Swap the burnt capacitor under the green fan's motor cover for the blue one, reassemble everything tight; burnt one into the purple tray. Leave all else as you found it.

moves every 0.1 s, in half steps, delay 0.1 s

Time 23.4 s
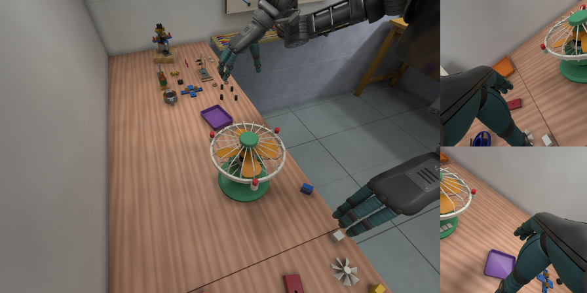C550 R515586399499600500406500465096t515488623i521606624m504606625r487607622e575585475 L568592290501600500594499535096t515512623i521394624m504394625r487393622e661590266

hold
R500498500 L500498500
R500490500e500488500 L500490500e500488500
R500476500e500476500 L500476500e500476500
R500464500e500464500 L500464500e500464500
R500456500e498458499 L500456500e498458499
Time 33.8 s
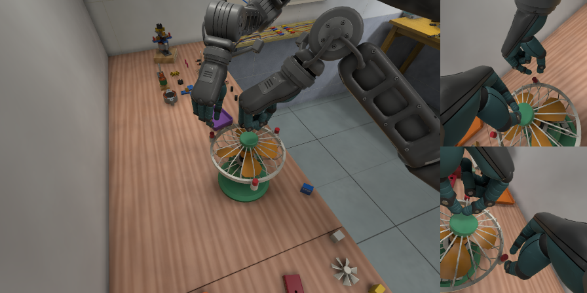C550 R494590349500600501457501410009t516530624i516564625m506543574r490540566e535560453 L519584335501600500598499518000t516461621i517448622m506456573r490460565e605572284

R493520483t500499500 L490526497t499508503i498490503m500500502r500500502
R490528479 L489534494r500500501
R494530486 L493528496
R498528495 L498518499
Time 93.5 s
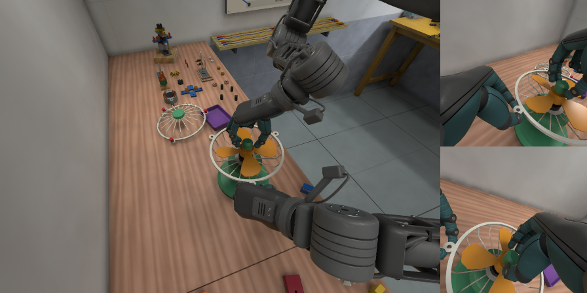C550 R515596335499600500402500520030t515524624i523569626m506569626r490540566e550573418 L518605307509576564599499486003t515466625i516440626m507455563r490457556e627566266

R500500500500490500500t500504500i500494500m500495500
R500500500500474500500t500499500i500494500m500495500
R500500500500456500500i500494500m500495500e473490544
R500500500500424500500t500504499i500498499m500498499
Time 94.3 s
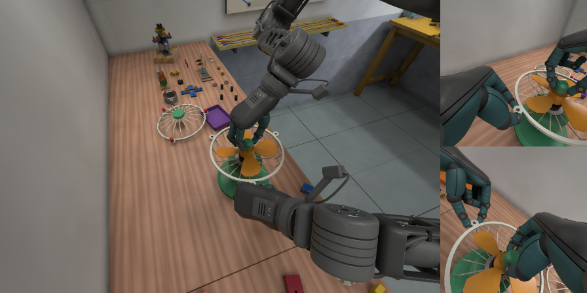C550 R515597335499600501415500447019t516528624i524562625m506562625r490540564e538566437 L518605307509576564599500486003t515466625i516440626m507455563r490457556e627566266

R500498500498380499500t501518494i498489496m500490496r500500497
R499498502499388497500
R497498501499396497500r500500497
R498500499499400497500
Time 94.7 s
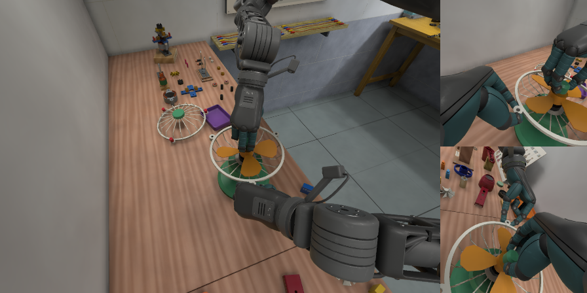C550 R516596335499600500483500401018t516529624i524562625m506562625r490540561e523552449 L518605307509576564599500486003t515466625i516440626m507455563r490457556e627566266

R498500499500398500500e445454463
R498500499500396500500i498490497r500501498
R498500499501388498500
R498500499501380498500
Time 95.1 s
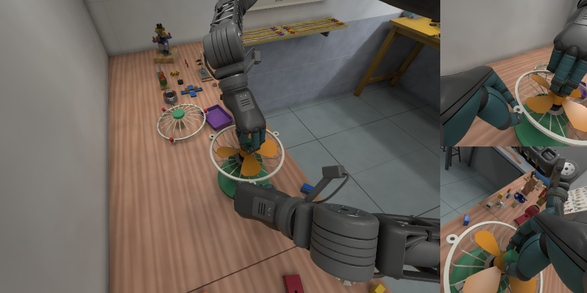C550 R515596335498600500552500415018t516529624i524562625m506562625r490541558e513543442 L518605307509576564599500486003t515466625i516440626m507455563r490457556e627566266

R498498499501374498500t501518495r500501499
R500498500503374499500e476468382
R498498499502374501500e480458382
R498498499502374501500r500501499
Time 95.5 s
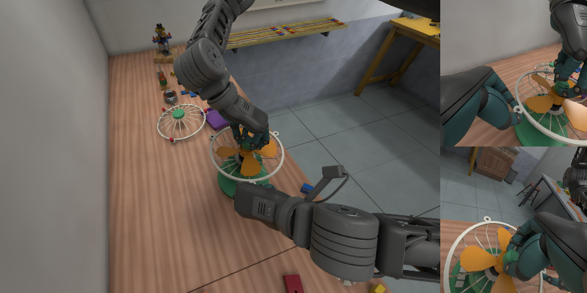C550 R516597335500600499599500484018t516529624i523562625m506562625r490542557e507538421 L518605307509576564599499486003t515466625i516440626m507455563r490457556e627566266

R499498497502374501500e498456395
R499498497502382501500e497446411
R498494499502424501500
R498492499502468501500e495472475
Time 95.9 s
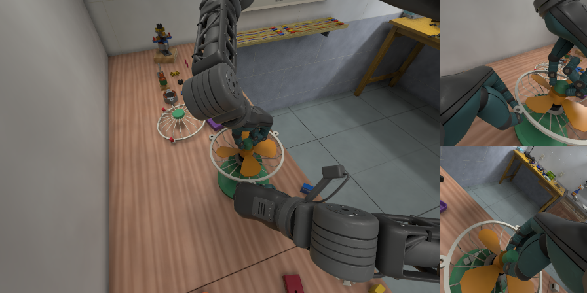C550 R516596334500600498571501571018t516529624i523562625m506562625r490543556e506527399 L518605307509576564599499486003t515466625i516440626m507455563r490457556e627566266

Re496484491
hold
hold
R500486500 Lt501487496i502513496
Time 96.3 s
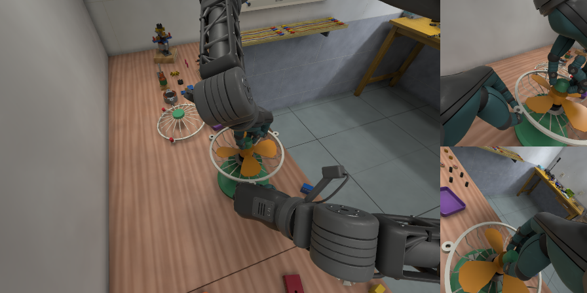C550 R516596334500600499566501575018t516529624i523562625m506562625r490543556e505525398 L518605307509576564599499486003t515466625i516440626m507455563r490457556e627566266

R501472503502502501500t500518495i499491497m500492497 L500500500500498500500t500495499i500504499
R502466514500516500500 Lt500501500i500499500
R506470528500534500500 L500496500t500503500i500497500
R506486548500554500500t501517495 L499488502t500505500i500495500
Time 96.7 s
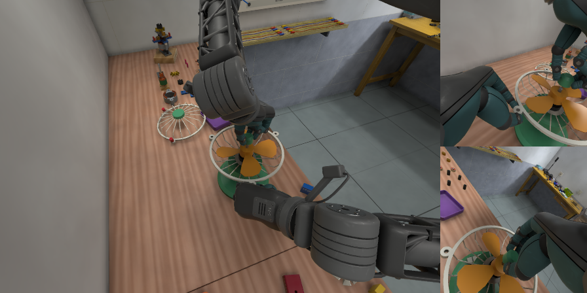C550 R516591335500600499569501572018t515529624i524562625m506562625r490543556e504524400 L518605307509576564599500487005t515467625i515439626m507455563r490457556e627566266

R510498559500570500500e487512608 L500476500500502500500t500517499i500484499m500501505r500502504
R512508569501580498500t501516495e495514628 L500460500t500518499i500482499m500501504r500503506
R512508572501584498500e504512635 L499452506497504501500t500514499m499501508r500503507
R513510570501584498500e516508639 L500456527480516503500t500506500i500495500m499501507r500501506
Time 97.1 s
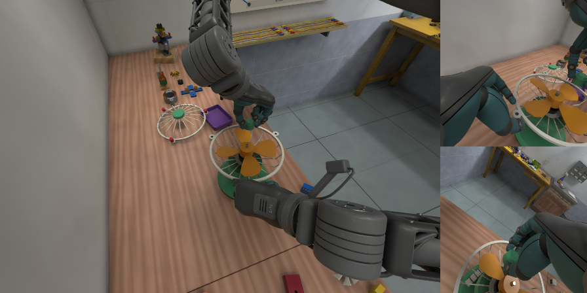C550 R518590348499600499596501527018t515529624i524562625m506562625r490543556e502527428 L518599307509576564599500486029t515483624i515423625m507456566r490459561e626565264

R512510569500582500500 L502466553462530508500m499500506
R511510571500582500500 L502474571452540514500m500500504
R511514571500582500500 L504482579450546519500t500499500r500500501
R512532569498582499500 L509488579450548523500
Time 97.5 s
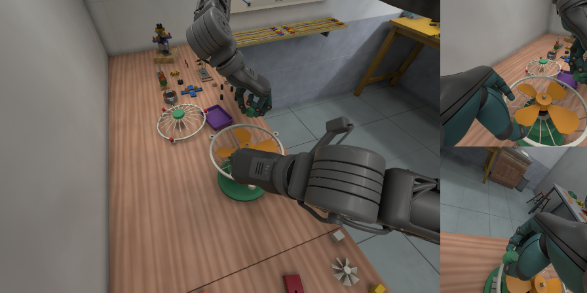C550 R520592363499600500595501468019t515529624i524562625m506562625r490543556e509526457 L519592317515591539594500465033t515486624i515421625m506456574r490460565e616563262

R512556567498580499500 L508494576452546527500
R512588556499566497500 L507502565460538524500
R507614542500548500500e539514538 L507510551469530520500
R505626530500538500500e527524514 L504508527484518514500
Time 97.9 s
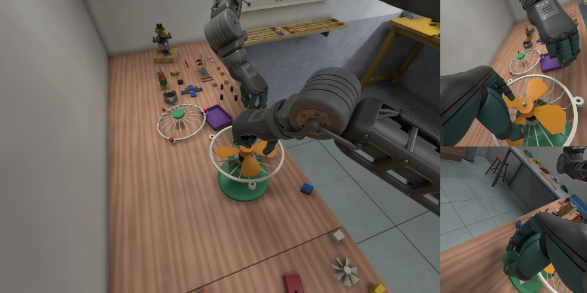C550 R522602375499600500570500428019t515529624i524562625m506562625r490543556e519526472 L519592330506599508580500441032t515486624i515421625m506456574r490460566e609564264

R503622524499532502500
R504604518500522500500
R502582510499510502500
R499552502499504502500
